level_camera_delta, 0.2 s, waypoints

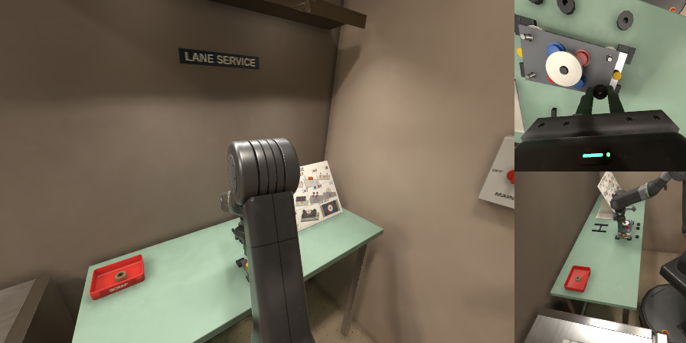R -26 548 608, 0 100 0, -64 0 -77, 26. Base. Camera 606, 0 35 94, 100 0 0

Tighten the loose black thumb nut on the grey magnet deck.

R501501500500535500515
